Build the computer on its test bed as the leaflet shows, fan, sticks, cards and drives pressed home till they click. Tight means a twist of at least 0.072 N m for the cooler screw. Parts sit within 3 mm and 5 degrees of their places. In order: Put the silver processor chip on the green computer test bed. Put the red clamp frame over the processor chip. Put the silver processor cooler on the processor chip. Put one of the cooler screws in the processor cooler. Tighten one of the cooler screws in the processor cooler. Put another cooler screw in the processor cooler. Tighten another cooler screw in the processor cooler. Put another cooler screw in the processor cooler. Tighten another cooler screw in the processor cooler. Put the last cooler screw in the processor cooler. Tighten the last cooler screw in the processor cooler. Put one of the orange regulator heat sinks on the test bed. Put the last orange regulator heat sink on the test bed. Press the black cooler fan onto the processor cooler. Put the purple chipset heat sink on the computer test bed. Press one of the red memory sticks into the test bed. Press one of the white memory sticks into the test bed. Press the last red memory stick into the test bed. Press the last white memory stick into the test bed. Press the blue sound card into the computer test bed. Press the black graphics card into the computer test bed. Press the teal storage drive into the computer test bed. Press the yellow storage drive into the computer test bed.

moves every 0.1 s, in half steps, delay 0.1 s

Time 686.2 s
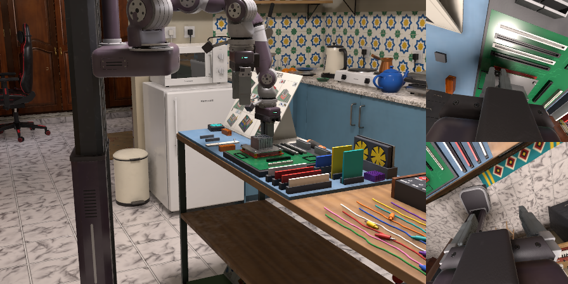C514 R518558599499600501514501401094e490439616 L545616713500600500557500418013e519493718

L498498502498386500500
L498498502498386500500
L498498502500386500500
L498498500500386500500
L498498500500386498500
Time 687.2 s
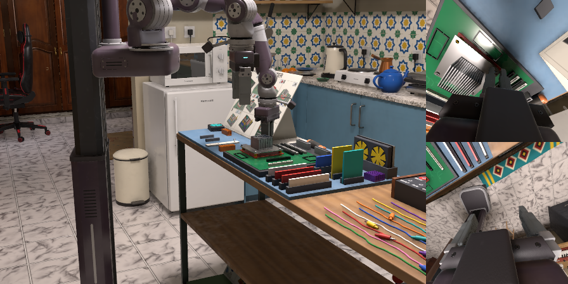C514 R518558599499600501514501401094e490439616 L545616712500600500551500586013e519493718

hold
L498498502500498500500
L498498502500508500500
L498498502500548500500
L498498502500590500500
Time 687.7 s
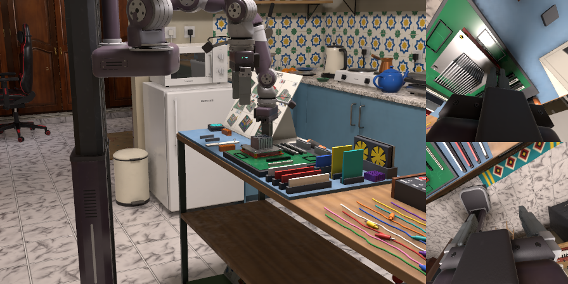C514 R518558599499600501514501401094e490439616 L545616712500600500548500588008e519493718

L498498502500612500500
L498498502500614500500
L498498502500616500500
L498498502502616500500
L498498502502614500500
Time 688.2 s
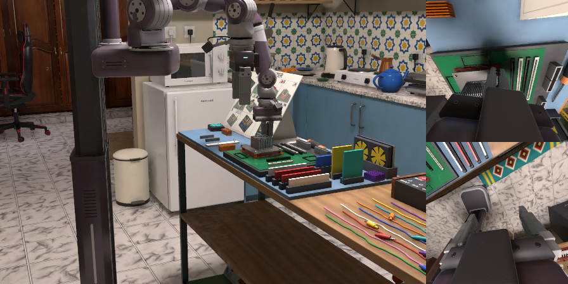C514 R518558599499600501514501401094e490439616 L545616712500600500600500504008e519493718

L498498502500614500500
L498498502500616500500
L498498502500616500500
L498498502502616500500
L498498502502614500500
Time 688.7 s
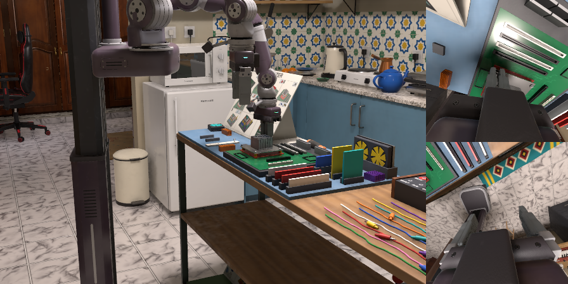C514 R518558599499600501514501401094e490439616 L545616712500600500551500414008e519493718

L498498502500614500500
L498498502500614500500
L498498502502614500500
L498498502502614500500
L498498502502616500500
